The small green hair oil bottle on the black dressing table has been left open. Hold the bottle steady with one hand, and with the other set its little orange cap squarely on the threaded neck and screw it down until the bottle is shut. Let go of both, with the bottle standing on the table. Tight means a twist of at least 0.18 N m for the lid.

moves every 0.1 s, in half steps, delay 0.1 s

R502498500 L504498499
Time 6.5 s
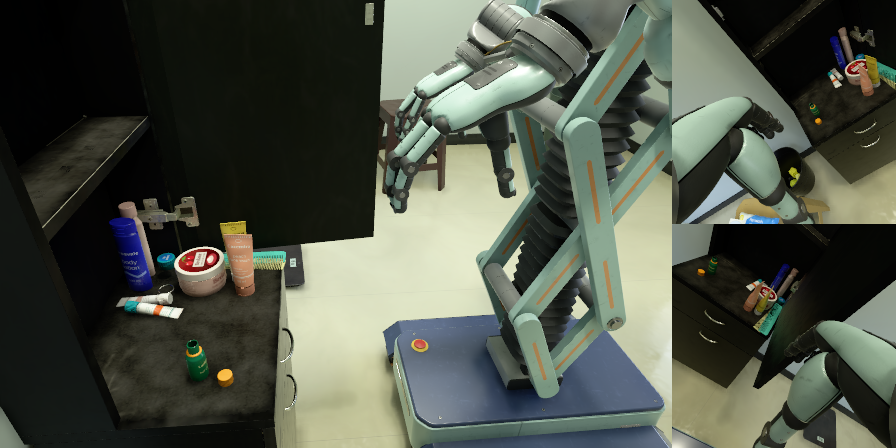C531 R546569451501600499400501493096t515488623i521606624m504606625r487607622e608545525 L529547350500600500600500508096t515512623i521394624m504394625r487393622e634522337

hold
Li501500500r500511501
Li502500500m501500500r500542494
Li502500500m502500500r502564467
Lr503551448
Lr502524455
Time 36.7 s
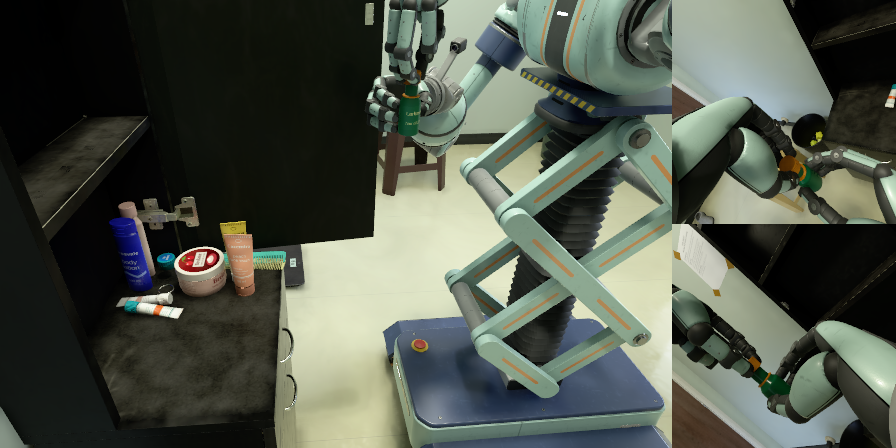C531 R523540393508502400402485492019t517530624i521564624m504562625r488559621e563588508 L523527390500600500565500576013t515470624i524441626m506443625r490457555e571479332

L504510501500502500500e490508502
L502506502502516500500
L502502500502534500500
L502500500502558500500
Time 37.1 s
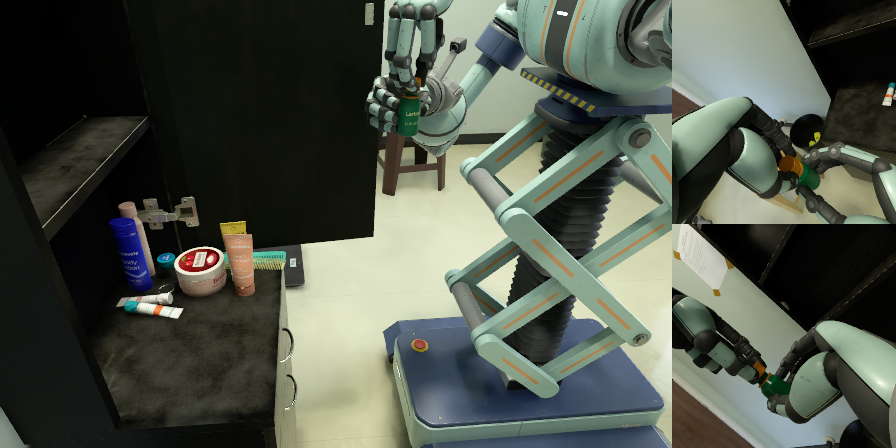C531 R523540393508502400401485492019t517529624i521564624m504562625r488559621e563588509 L523529390500600501569499573013t515470624i524441626m506442626r490457555e572480331

L502500502502580500500
L502500502502590500500e554554450
L502500502502594500500
L502500502502592502500
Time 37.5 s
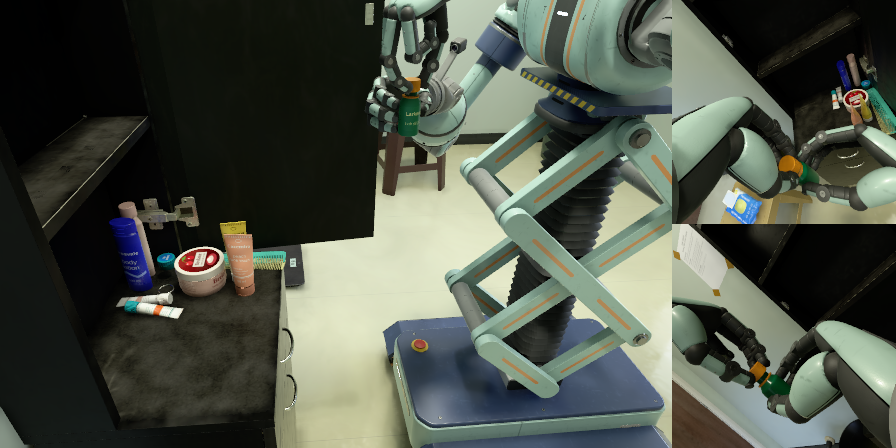C531 R523540393507503400401485492019t517529624i521564624m504562625r488559621e563588509 L523529390501600501596499527013t515470624i524441626m506442626r490457555e583488321

L502500502502590502500
L502500502500588502500
L502500502500584500500e505520493
L502500502502584500500
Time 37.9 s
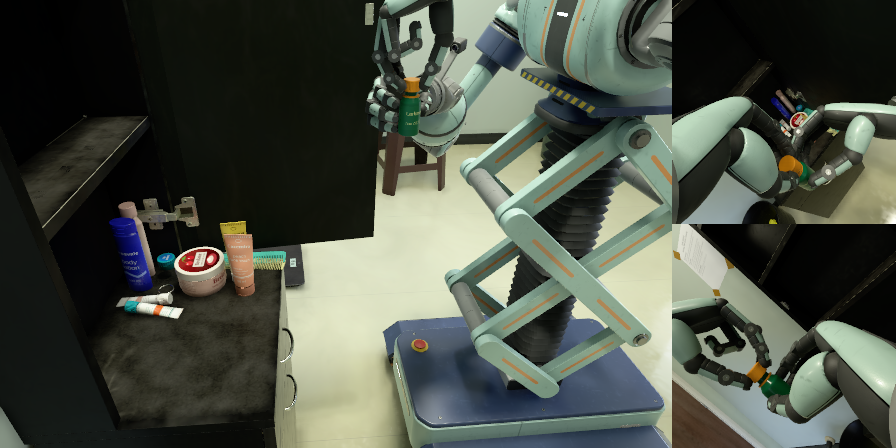C531 R523540393508502400402485492019t517530624i521564624m504562625r488559621e563588508 L523529391500600500592500461013t515470624i524441626m506442626r490457555e593499314

L502500502502584500500
L502502502500586500500e453516512
L502500502500590500500
L503500504502592500500
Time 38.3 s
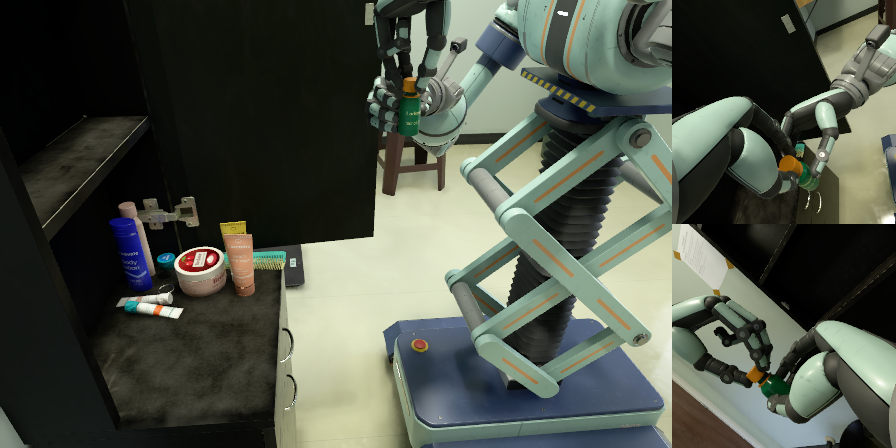C531 R523540393507502400402485492019t517530624i521564624m504562625r488559621e563588508 L523529391501600500552500414013t515470624i524441626m506442626r490457555e592502314

L505500503502594502500
L505500503500582502500
L504500501500558500500
L504500501500534500500
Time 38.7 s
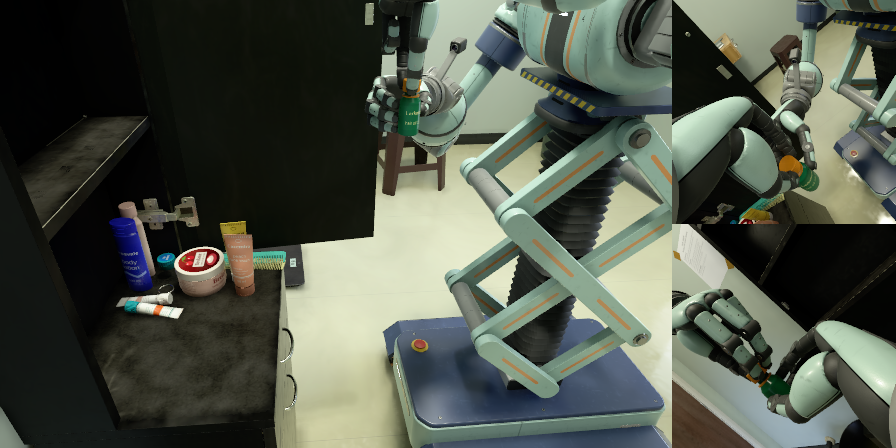C531 R523540393507502400402485492019t517530624i521564624m504562625r488559621e563588508 L523529391501600501488501401013t515470624i524441626m506443626r490457555e579503319

hold
hold
L504500499498500500500
hold
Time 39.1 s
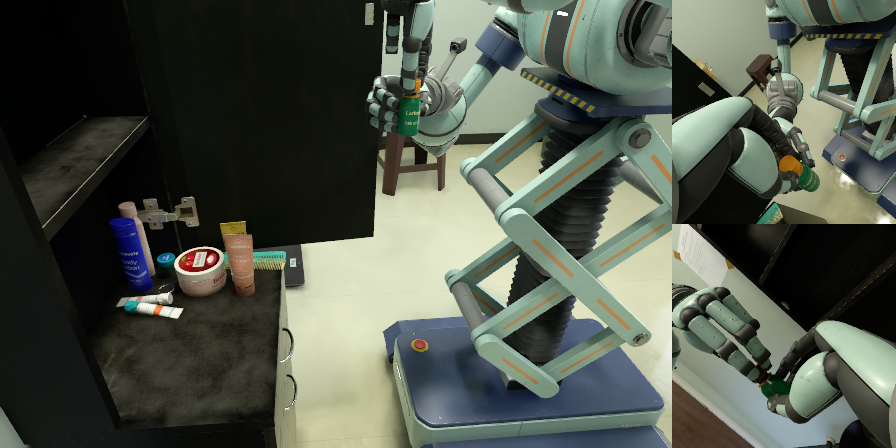C531 R523540393507502400402484492019t517530624i521564624m504562625r488558621e563588509 L523529391501600501473501404013t515470624i524441626m506443626r490457555e576504321

hold
Lt500493498i499504499m500502499
Lt501500500i500501500m500501500
Lt500501500i500499500m500499500
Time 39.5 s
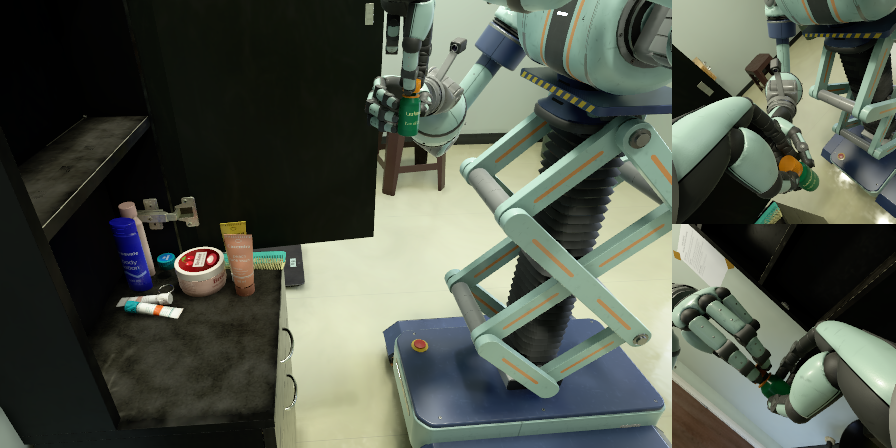C531 R523540393507502400402484492019t517530624i521564624m504562625r488558621e563588509 L523529391501600500473501404013t515470624i524440626m506442626r490457555e576503321

hold
Lt499500500i500499500m500498500
Lt500501500i500499500m500498500
Lt500505500i500494500m500494500r500500501
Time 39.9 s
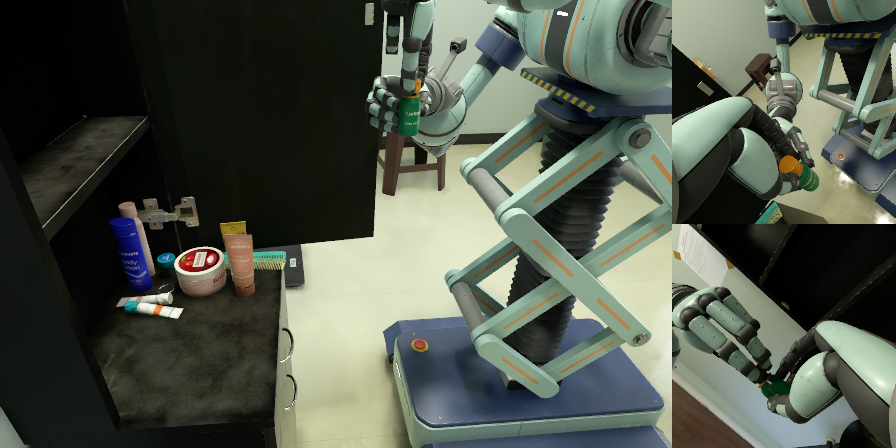C531 R523540393508502400402484492019t517530624i521564624m504562625r488558621e563588508 L523529391501600500473501404017t516472624i524439626m506441625r490457555e576503321

Rt502530489i499485496m501488496r500498500 Lt500506500i500493500m500489500r500502505
Lt500504500m500492500r500503506
Lt499500500m500496500r500503507
Lt500498500r500501506
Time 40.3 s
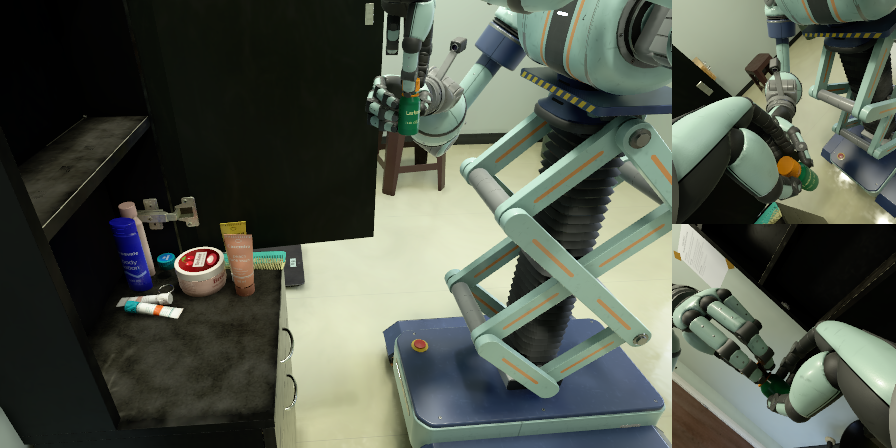C531 R523539393508502400402484492019t518530624i520565625m504562626r488559621e563588508 L523529391501600500473501404030t515477625i524433626m506432625r490459560e576504321

Rt500528488i500483494m500487494r500497499 Lt500497500
L504496499500492500500t500501500i500498500m500498500
L506496497500478500500t500501500i500498499e508494497
L508496497500454500500
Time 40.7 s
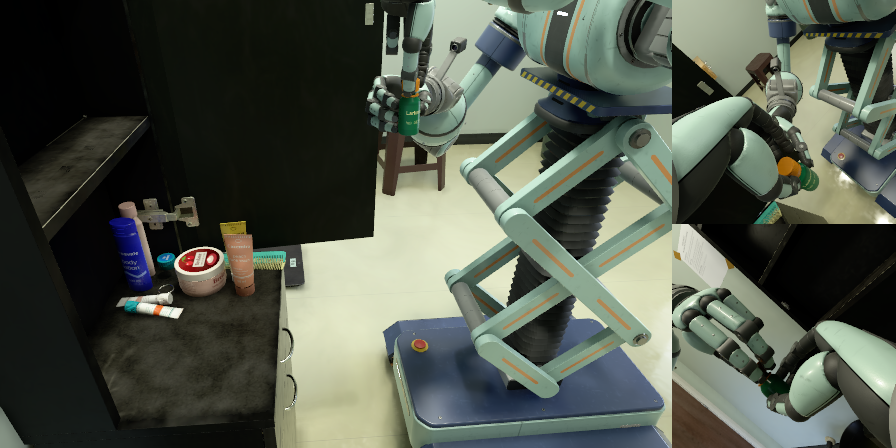C531 R523540393508502400402485492018t518530624i521565625m504562626r487558621e563588508 L523529391501600500475501403029t515475625i524431626m506431625r490460565e576504321

L508496499500428500500
L504498501500414500500
L502498502498408500500r500500501
L502498502498410500500
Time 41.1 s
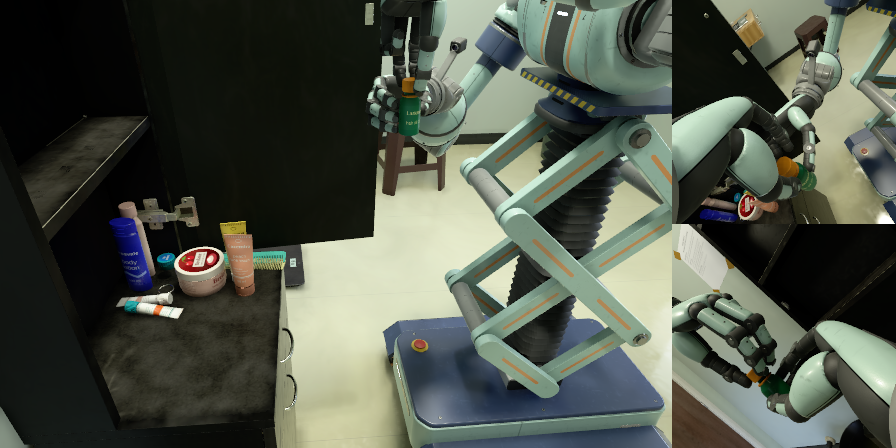C531 R523540393508502400402484492018t518530624i521565625m504562626r487558621e563588509 L524529391501600501523500403031t515476625i524430625m506429626r490460565e587503316

L503496504500414500500
L503496504500414500500e502482502
L502498502500416500500
L502498502500416500500
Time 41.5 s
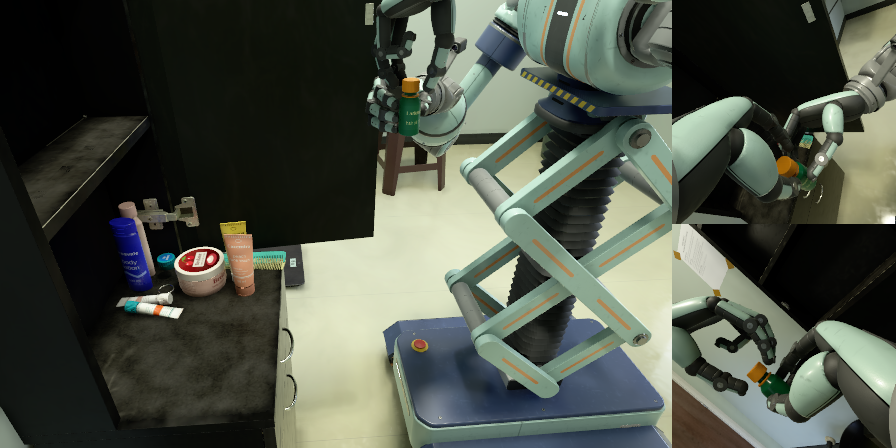C531 R523540393508502400402485492018t518530624i521565625m504562626r487558621e563588509 L524529391501600500578499437031t515476624i524430625m506429626r490460566e594501314

L500498502500414500500
L500498502500412500500
L500496502500410500500e430450543
L502496502498408498500
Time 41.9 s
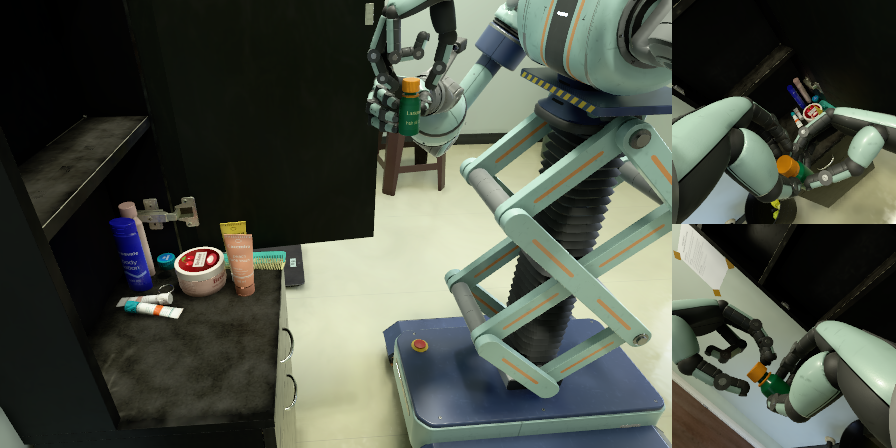C531 R523540393508502400402485492018t518530624i521565625m504562626r487558621e563588508 L524529391501600501600499496031t515476624i524430625m506429626r490460566e588495317

L502498502498408498500
Rt499529488 L502500502498412500500e428448566
L502498500500430500500e452448559
L502496500500452500500e473458541
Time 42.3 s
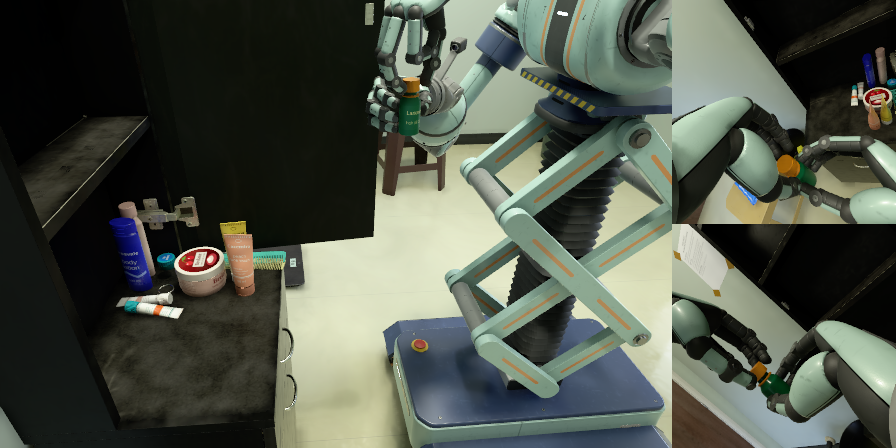C531 R523540393508502400402485492018t518530624i521565625m504562626r487558621e563588508 L523529391501600501580499560031t515476624i524430625m506429626r490460566e574483328

L504498499500476500500
hold
hold
L502498502500500500500
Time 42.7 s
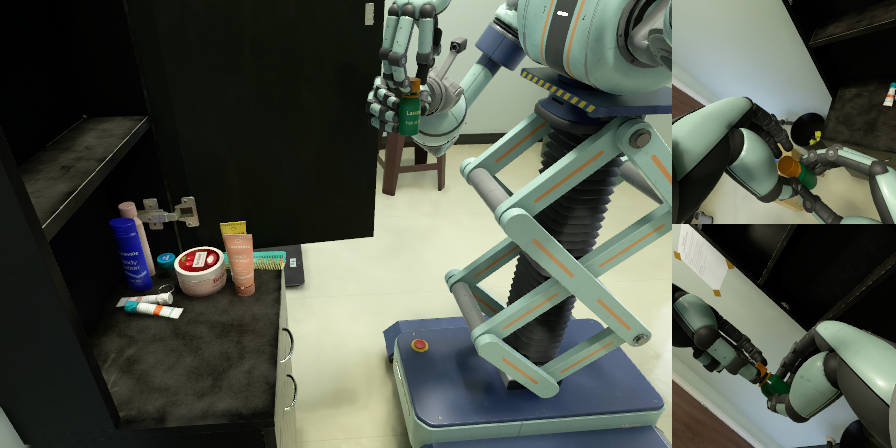C531 R523540393508502400402484492018t517530624i521565625m504562626r487558621e563588508 L523529391500600501565499576031t515476624i524430625m506429626r490460566e572477333

hold
hold
L502504498e492502503
L501508494t500498500i500501500m500502500e496500503
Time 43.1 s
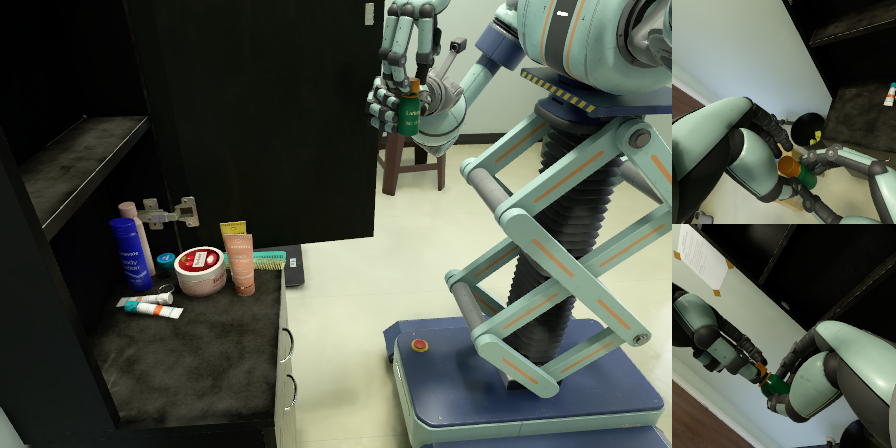C531 R523540393508502400402485492018t517530624i521565625m504562626r487558621e563588508 L523528391501600500565499576031t515476624i524430625m506429626r490460566e572477333

L501504496t500495500i500504500m500505500e494502503
Rt499528488 Lt500495500m500505500
Lt500495500i500504500m500506500
Lt500501500i500504501m500506500
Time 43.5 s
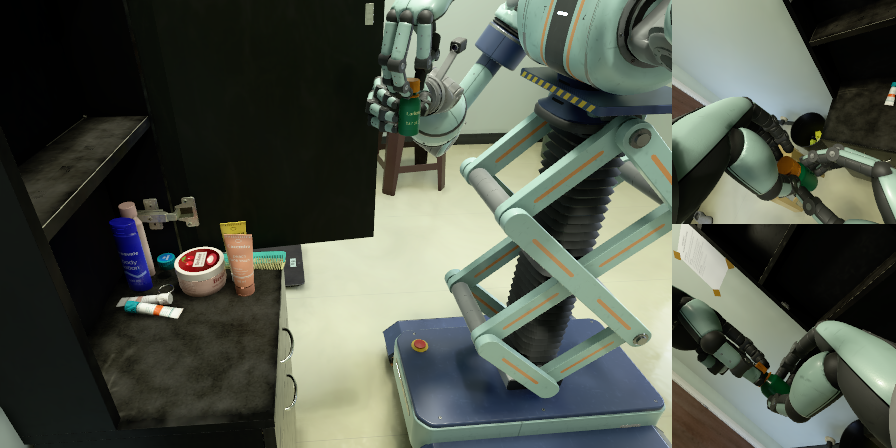C531 R523540393508502400402485492018t517530624i521565625m504562626r487558621e563588509 L523530390501600500565499576025t515473625i524433625m506434626r490460566e573476333

Lt500501500i500504501m500506500
Li500505500m500506500
Li500507500m500506500
Li500507500m500506500
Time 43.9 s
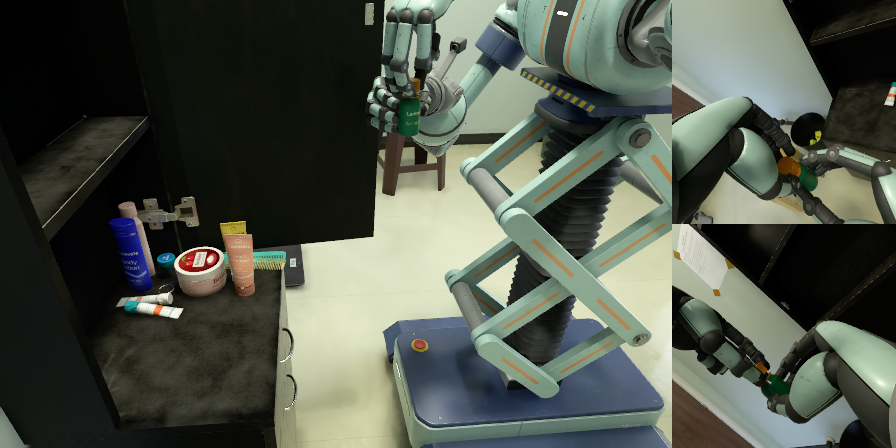C531 R523540393508502400402485492018t517530624i521564625m504562626r487558621e563588508 L523530390501600500565499576020t515474625i524438626m506441626r490460566e573476333

Li500506499m500501499
Li500507499
Lt501489498i499504499m500505498r500500499
Lt502476493i498509496m500511495r500500497
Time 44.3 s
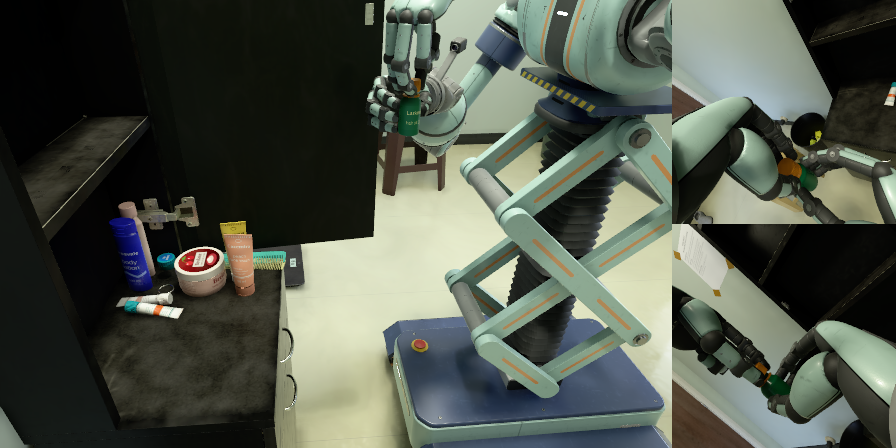C531 R523540393508502400402484492019t517530624i521564625m504562626r487558621e563588509 L523530390501600500565499576016t515475625i524444626m506443625r490460566e573476333

Lt502475492i497510495m499512495
Lt502474491i497512495m499512494r500500497
Lt503474491m499513494r500500497
Li497513495
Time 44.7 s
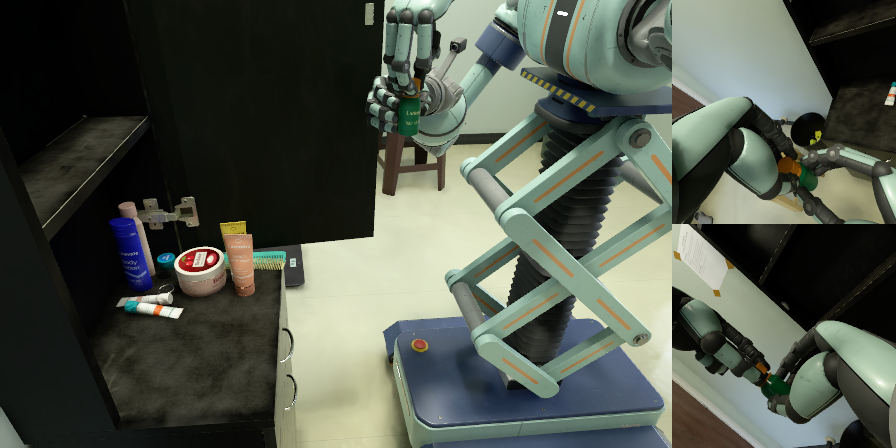C531 R523540393507502400402485492019t517530624i521564625m504562626r487558621e563588509 L523530390501600500565499576012t515472624i524444625m506445625r490460563e573476333

Lr500500497
Lt502473490i496514494m498514493r500499497
Lt502479494i497510496m498510495r500500498
Lt500493499i499504499m500503499r500500501
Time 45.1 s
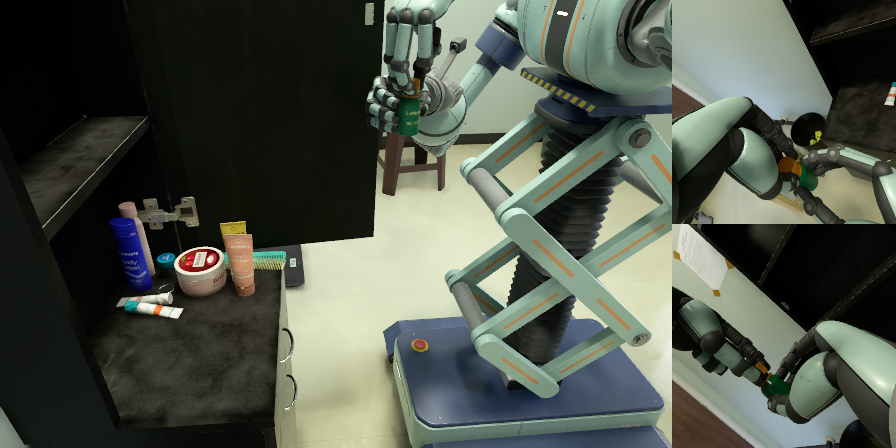C531 R523540393507502400401485492019t517530624i521564625m504562626r487558621e563588509 L523530390501600500565499576012t515472624i524444626m506445626r490460560e573476333

Lt500501500i501500500m501499500
Li501499500m501499500r500500502
L502500502t501500500i500499500m501499500
Lt501500500i500499500m501499500
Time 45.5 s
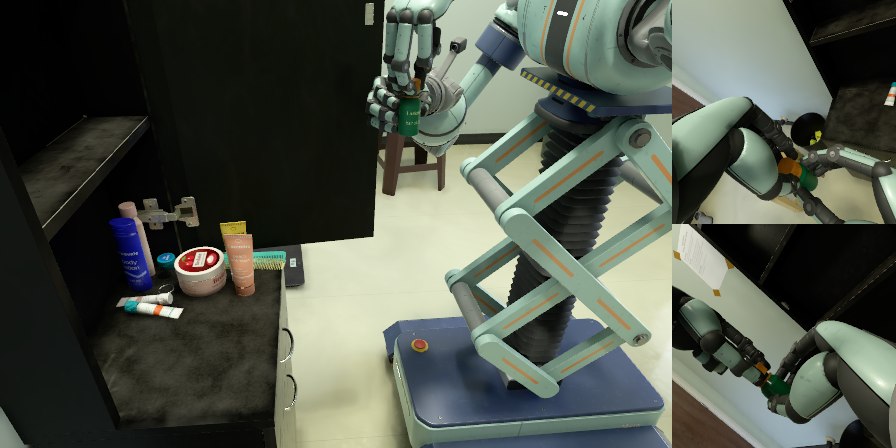C531 R523540393508502400402485492019t517530624i521564625m504562626r487558621e563588509 L523530390501600500565499576016t515474625i525443626m506443626r490460561e573476333

Lt500502500i500497500m501497500
Lt500505499i500492499m500491499r500500502
Li499490500m500488499r500500503
Lt500502500m499492500r500500504
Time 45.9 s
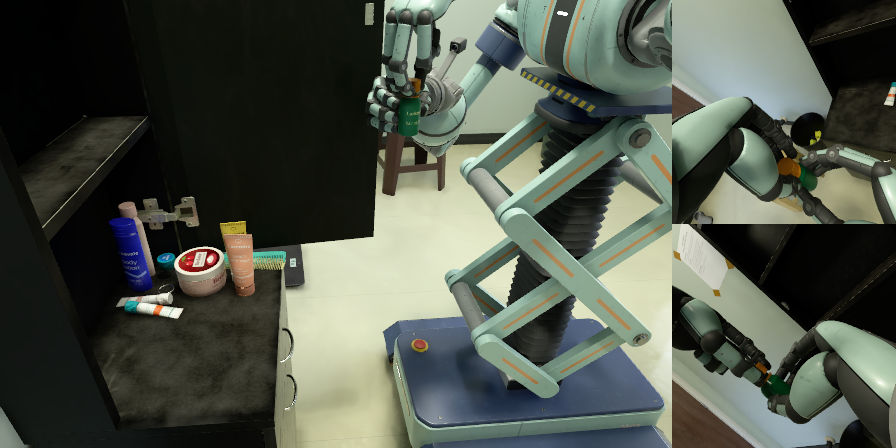C531 R523540393508502400402485492019t517530624i521564625m504562626r487558621e563588509 L523530390501600501565499576022t515476625i525440626m507439626r490460561e573476333

Lt500498500m499497500
L505494503t500496500i500499500r500500502
L505490507t500496500i500504500m500502500e494488513
L503490506t500494500i500507499m500505500
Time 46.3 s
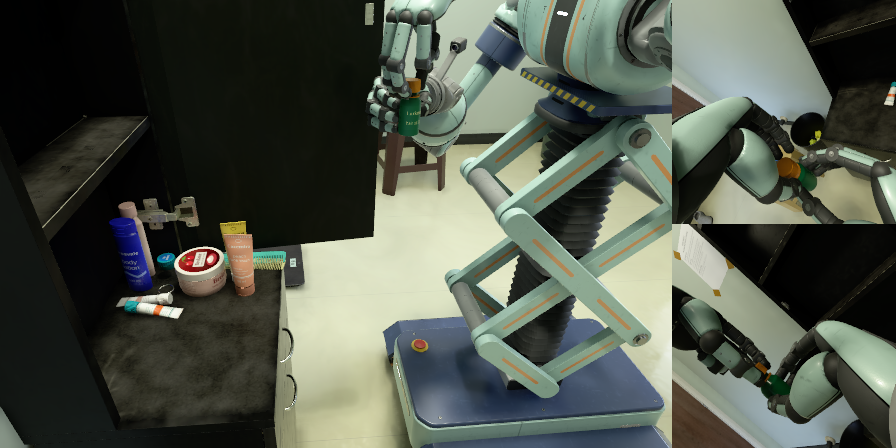C531 R523540393508502400402485492019t517530624i521564625m504562626r487558621e563588509 L523530390501600501565499576030t515477624i524432626m506432625r490460565e573476333

hold
Lt500495500i500506500m500505500
Lt500496500i500504500m500505500
Lt500501500i500505500m500505500
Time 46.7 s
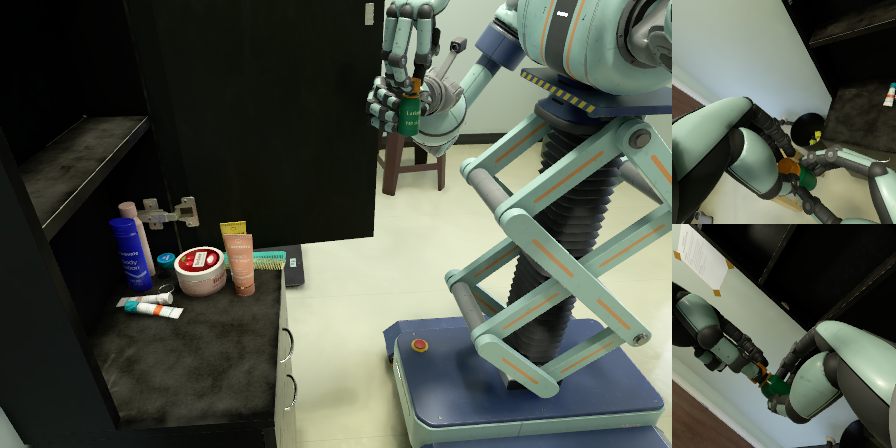C531 R523540393508502400402485492019t517530624i521564625m504562626r487558621e563588508 L523529391501600501565499576019t515472624i524439625m506437625r490460566e573474334

Li500506500m500503500
Lt500492498i499503499m500503499
Lt502477493i498507497m500508496r500500498
Lt503471490i497509495m499511494r500500497
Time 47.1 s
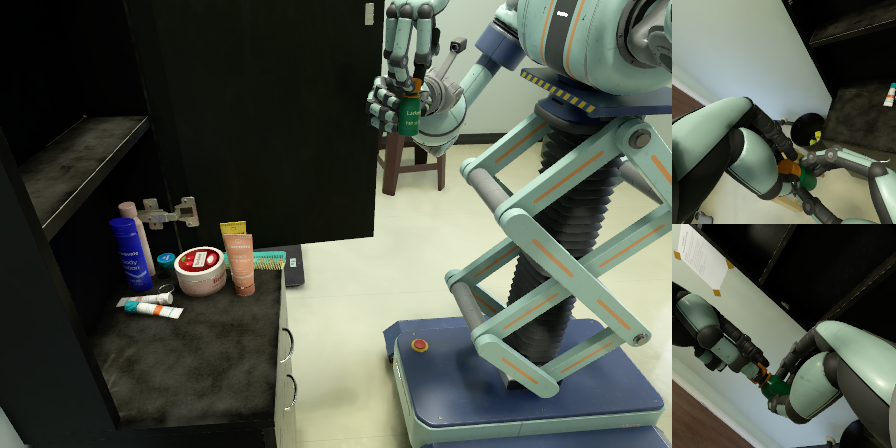C531 R523540393508502400402484492019t516529624i521564625m504562626r487558621e563588508 L523529391501600500565499576015t515473625i524444626m506440626r490460566e573474334

Lt502474491
Li498510496m499513494r500500497
Lr500500497
Rt500528489m501487493r501498500
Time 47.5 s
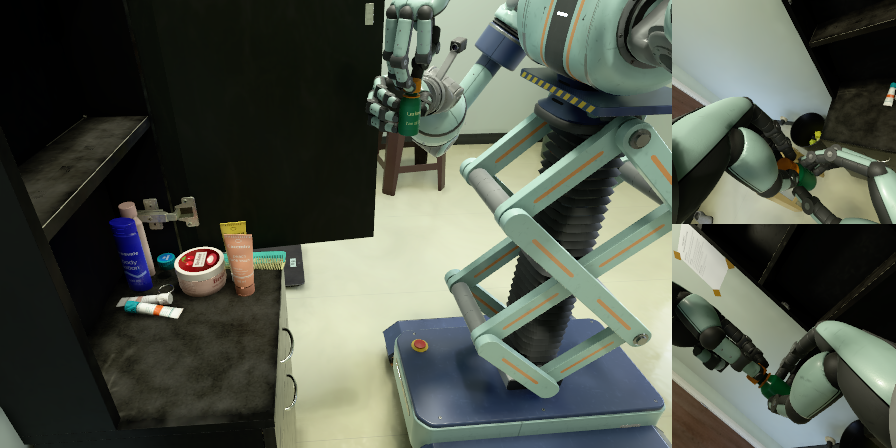C531 R523539393508502400402484492019t516529624i521564625m504562626r487558621e563588508 L523529391501600501565499576011t516468624i523444625m505440625r490460563e573474334

Lr500500497
hold
hold
L504498501500516500500t501476491r500499498
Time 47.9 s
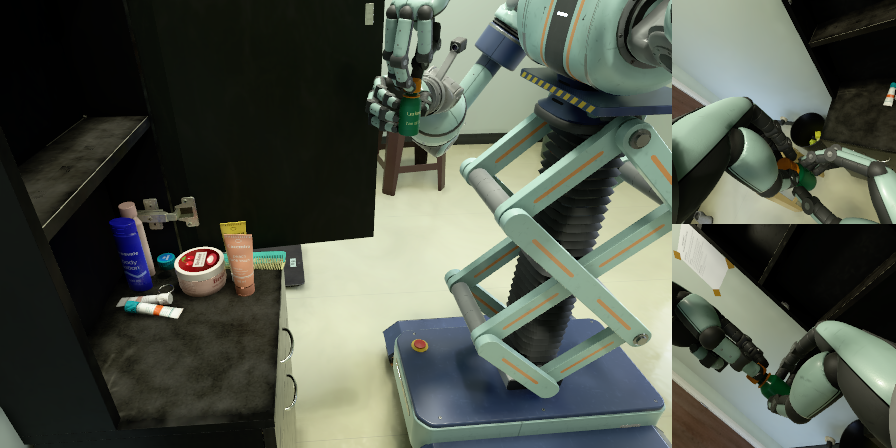C531 R523540393508502400402485492018t517529624i521564625m504561626r488558622e563588508 L523529391501600501565499576011t516468624i524444625m506440625r490460559e573474334

L504498501500536500500
L504498501502562500500
L504498501502584500500t500475490i498511496m500514494r500499499e545554443
L506498501502594502500t501471488i497512495m500515493
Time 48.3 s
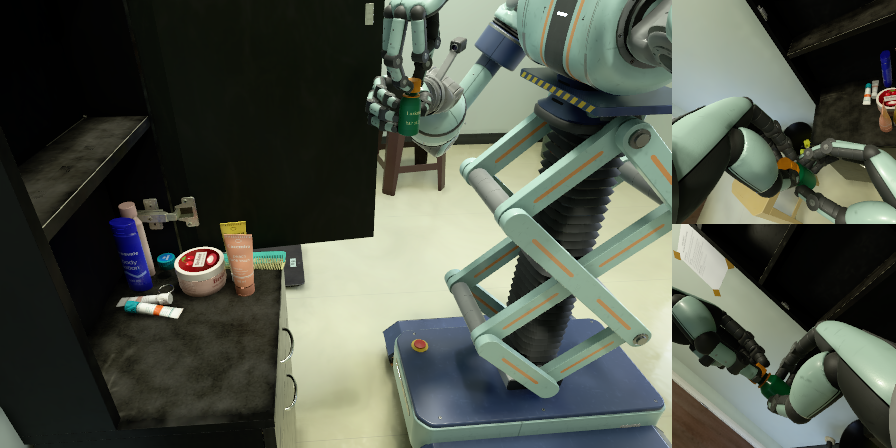C531 R523540393508502400402485492018t517529624i521564625m504561625r488558622e563588508 L523529391501600500583499556011t516468624i524444625m506440625r490459557e578478329

L506498501502596502500t501467485i497515494m499518491r500499499
L504498501502594502500r500499499e548558459
L504498499502590500500
L504498499502586500500t501469486i496512494
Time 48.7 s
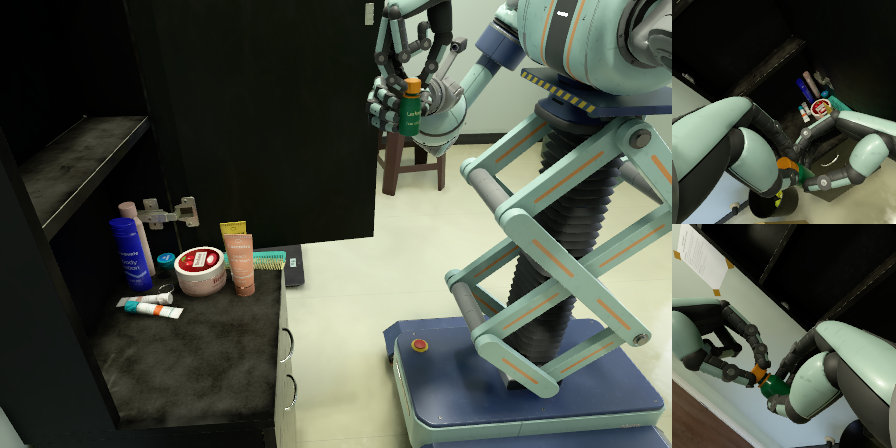C531 R523540393507503400401485492018t517529624i521564625m504561625r488557622e563588508 L524529392501600500600499490008t517466624i524446625m503440625r490457556e591491317

L502498500504584501500t500470486m503519490
L502498498504578501500
L502498498502560502500
L502498500502544500500
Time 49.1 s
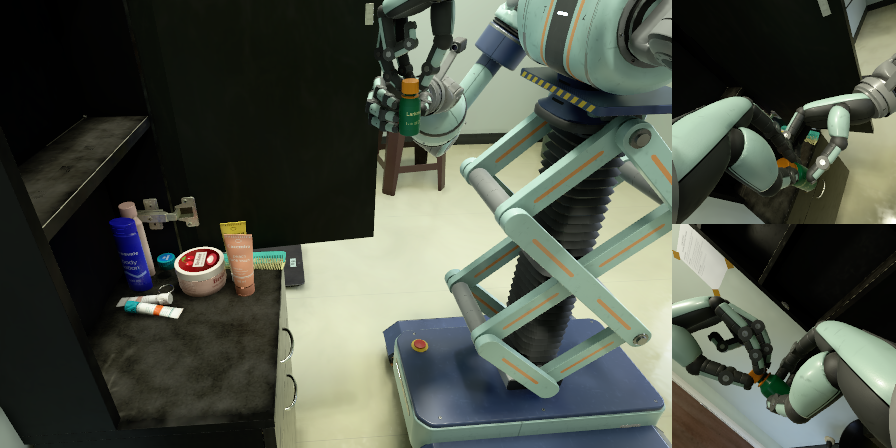C531 R523540393507503400401485492018t518529624i521564625m504561625r488557621e563588508 L524529391501600500576500434008t516466624i522447624m509439626r490457556e595498314

Rt497529489m501489495 L502498502502538500500i499509496e473496509
L502498502500538500500
L502498500500538500500
L502498500502538500500
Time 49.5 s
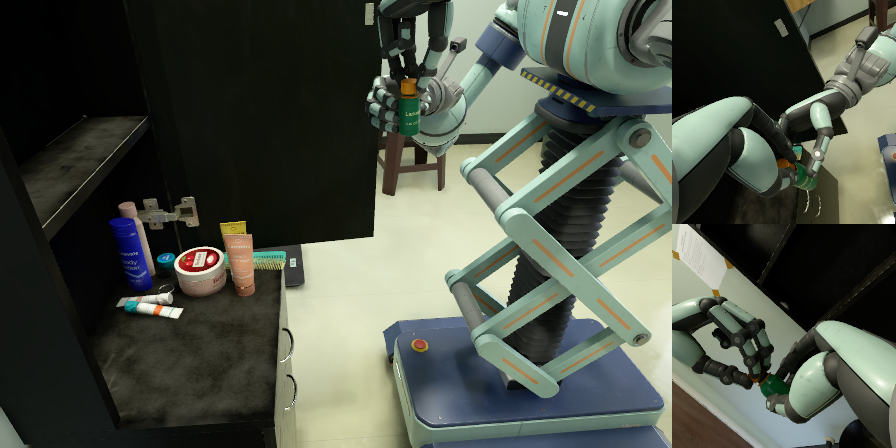C531 R523540393507502400401485492018t518529624i521564625m504561625r488557621e563588508 L524529391500600500552500415008t516467624i523448623m510439625r490457556e594499314

L502498500502538500500i498508497
L502498502500538500500
L502500502500538500500
L502500500500532500500
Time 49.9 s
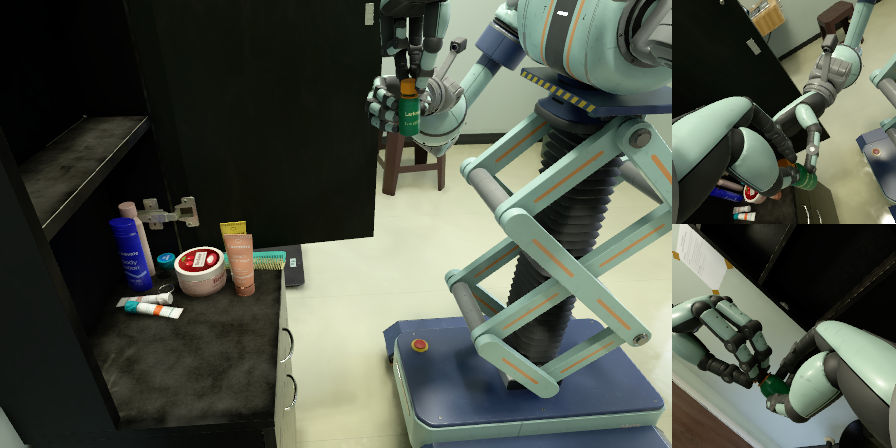C531 R523540393507502400401485493018t518530624i521564625m505561625r488557622e563588508 L524529391500600501526501403007t519466624i523448624m510439625r490457556e590499315

L502500500500518500500
L502498502500506498500t495470486
L502498502
hold
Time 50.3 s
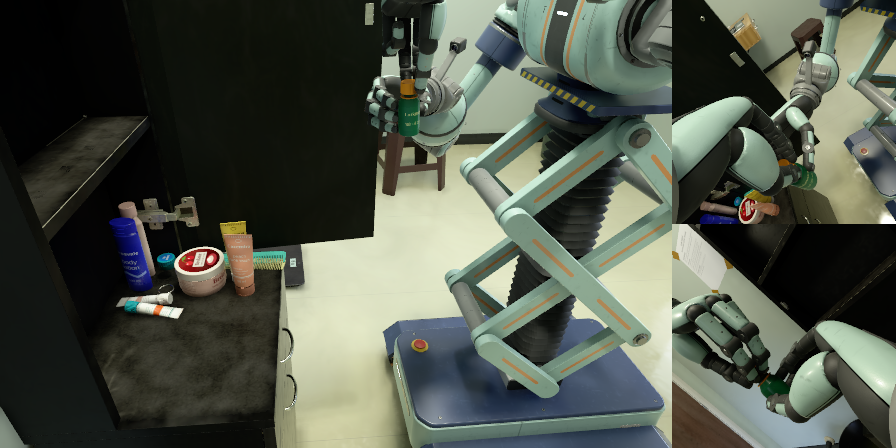C531 R523540393507502400401485493018t518529624i521564625m505561625r488557622e563588508 L524529391500600501511501401006t520466623i523447624m510440625r490457556e587500316

L502498500500506500500e479494510
L502498500500520500500t494470486i498507497m495519489e472492513
L502498502500526500500
L500500502500518500500
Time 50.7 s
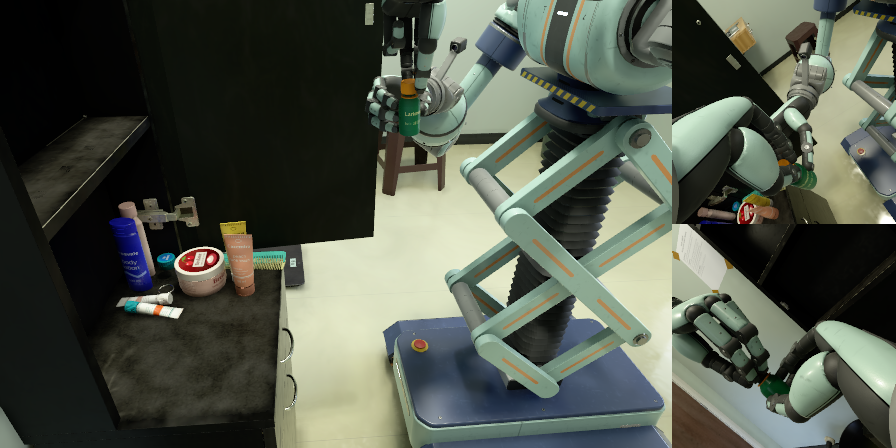C531 R523540393507502400401485493018t518530624i521564625m505561625r488557622e563588508 L524529391500600501505501400006t520465623i523448624m510440625r490457556e586499317

Lt492471486i499507497
L502498500
Rt496527489i500482493m500489495r500498499 Lt493472487i500504499m495522489
Lt496481493i500501500m496516493
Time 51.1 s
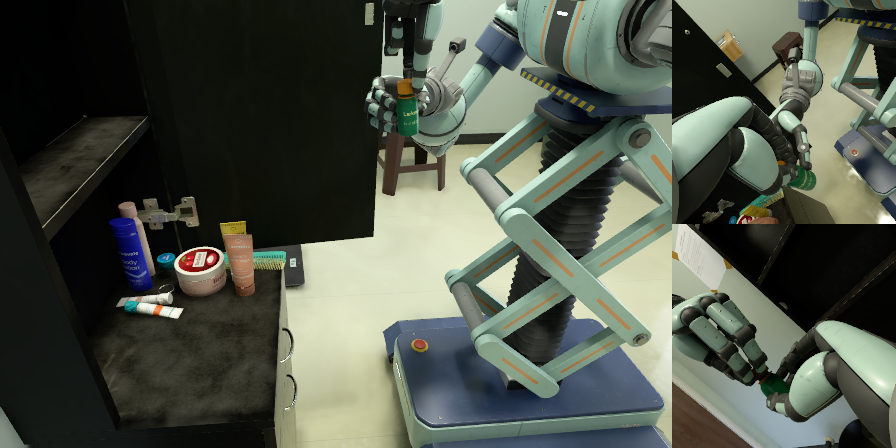C531 R523540393507502400401485493018t518531624i521565625m505561625r488557622e563588508 L524529391500600501497501400001t518462623i522452622m510440624r490457556e584499318

Lt499496499i500499500m499504499
Lt501501500m502501499
Lt500500499i500499500m501500499
Lt499500499i500499500
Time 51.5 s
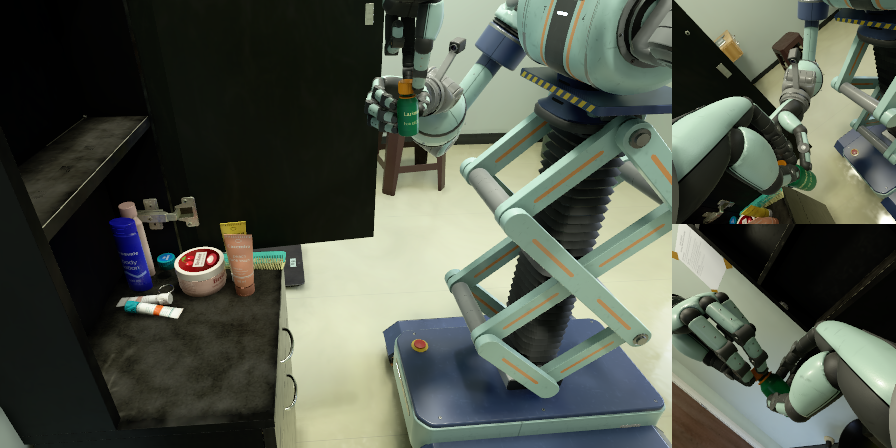C531 R523540393507502400401485493018t518531624i521565625m504561625r488556621e563588508 L524529391500600501497501400005t519465624i523451622m509438626r490457556e584499318

Lt499500499i500499500m500500499
Lt499502500i500496500m500498499
Rt495527490 Lt497507500i501486501m499493499r500502504
Lt496513501i501480502m499490500r500501505
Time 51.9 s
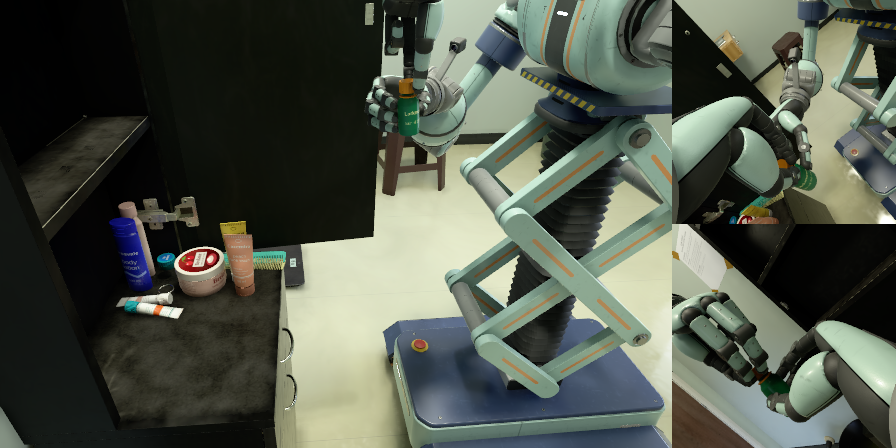C531 R523540393507502400401485492018t518531624i521565625m504561625r488556621e563588508 L524529391500600501497501400008t519466623i523449622m510437625r490457556e584499318

Lt496511501i501478502m497492501r500501505
Rt498528489i499485495 Lt498505501i499485501m497498501r500501506
Rt501530488 Li500497501r500501505
L502498502500494500500t500500501m499500500r500501504
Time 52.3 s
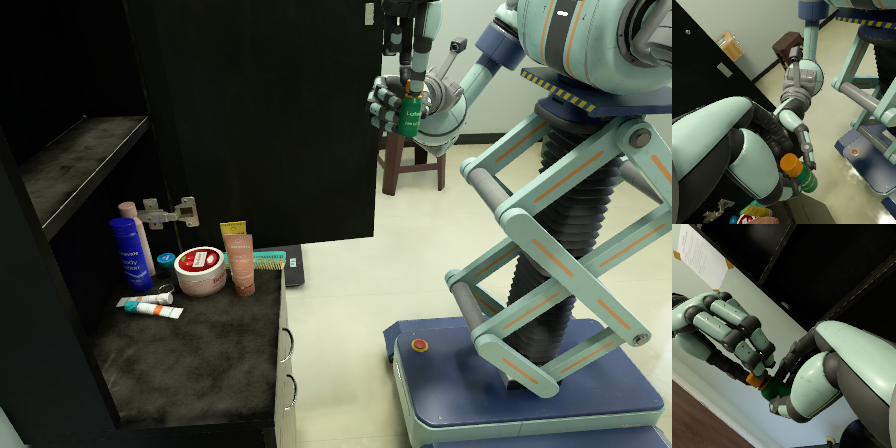C531 R523540393508502400402485492018t513529625i521562624m504562626r488558622e563588508 L524529391500600501497501400036t515478624i524426625m508428625r490459562e584499318

L498498500500482500500
L494498501500464500500t500501500i500502500
Rt502529488 L498498500500440500500
L502498502498424500500
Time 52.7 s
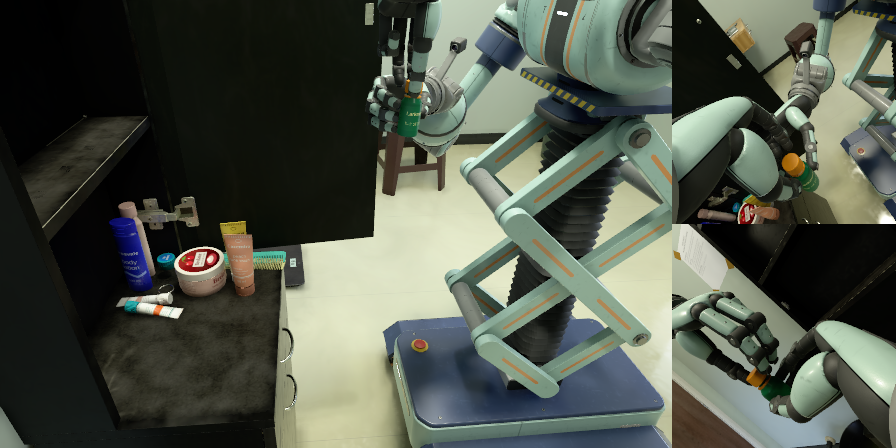C531 R523540393508502400402485492018t514529625i521563624m504562626r488558622e563588509 L523529391501600501511501401035t515478625i524428625m507428625r490460566e586499317

Rt503529488m500488495 L504498501500418500500e525492493
L503498504500422500500
L502496502500440500500
L502498502500460500500
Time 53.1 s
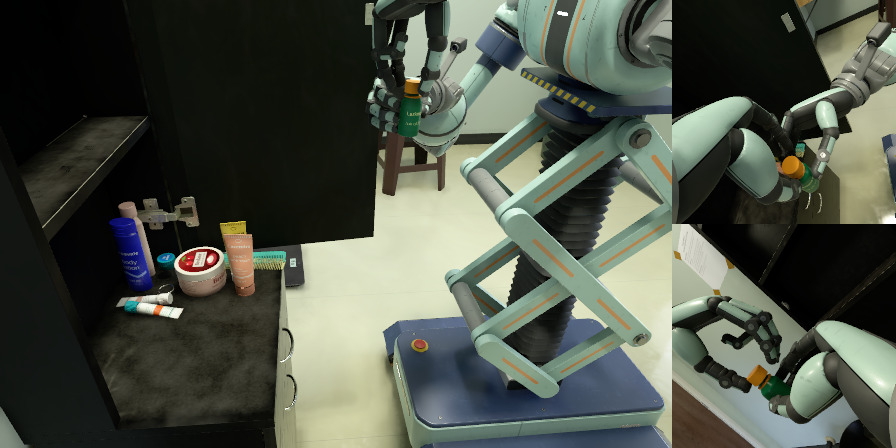C531 R524540393508502400402484492018t515529624i521563624m503562626r488558622e563588509 L523529391500600500564500423036t515479624i524428625m507428625r490460566e594498314

L502498502502480500500
hold
L504498499500500500500
Rt503529489
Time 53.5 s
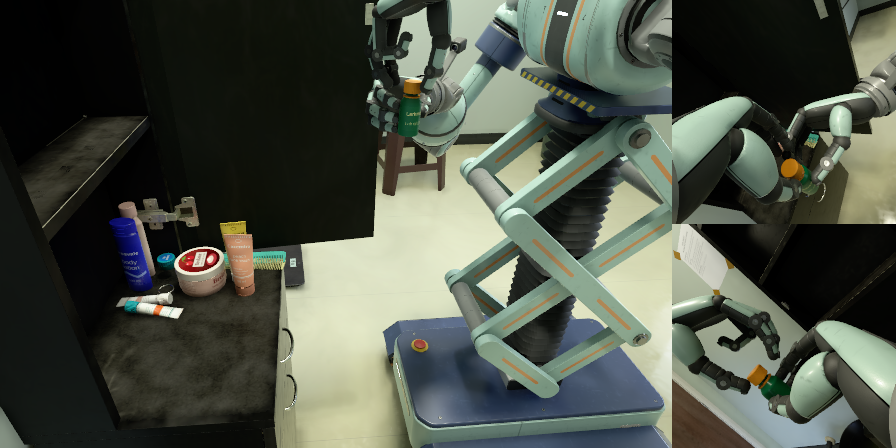C531 R523540393508502400402485492018t515529624i521563624m503561626r488558621e563588509 L522529391500600501577500436036t515479624i524428625m507428625r490460566e595498314

L504498501498500500500
L509498503492500503500
L513498502489500506500
L511498502
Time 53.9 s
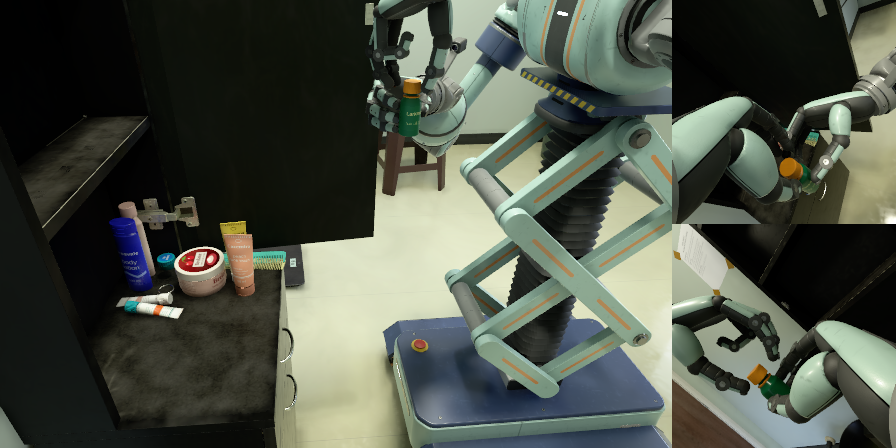C531 R523540393508502400402485492018t516529624i521563624m503561626r488557621e563588508 L523529391500600499577499436036t515479624i524428625m507428625r490460566e595497314

hold
hold
Lt500497500i500502500m500502500
Lt500495500i500505500m500505500
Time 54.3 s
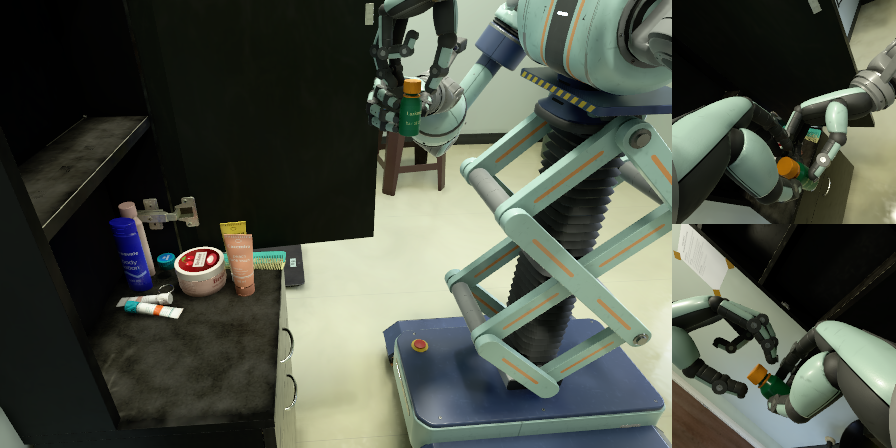C531 R523540393508502400402485492018t516529624i521563624m503561626r488557621e563588508 L524529391498600495577499436036t515479624i524428625m507428625r490460566e595497314

Lt500495500
Lt500495500i500505500m500505500
Lt500496500i500505500m500505500
Lt500496500i500505500m500505500
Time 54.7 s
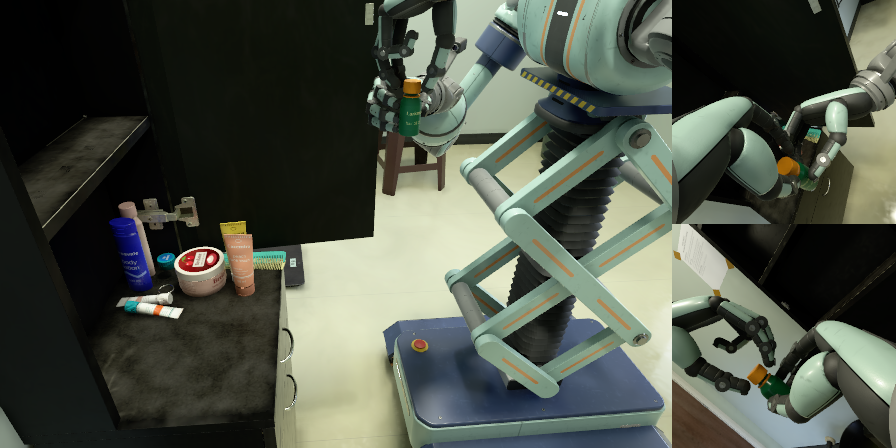C531 R523540393508502400402485492018t516529624i521563624m503561626r488557621e563588508 L524529391498600496577499436025t515473624i524433625m507433625r490460566e595497314

Lt500496500i500505500m500505500
Lt500498500i500505500m500505500
Lt500501500i500505500m499500500
Li500505500
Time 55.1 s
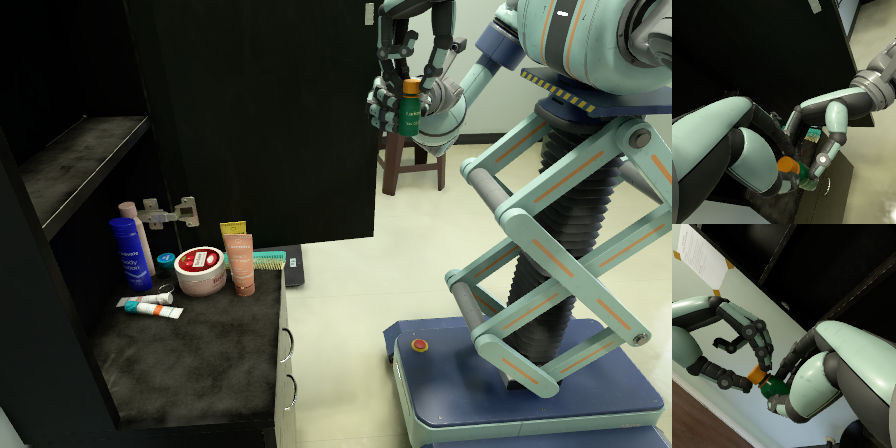C531 R523540393508502400402485492018t516529624i521563624m503561626r488557621e563588509 L524529391498600496577499436017t515471625i524439625m507438626r490460566e595497314

Li500506500m500499500
Lt501489497i499503498m500505498
Lt502481495i498506497m500509497r500500497
Lt502481495
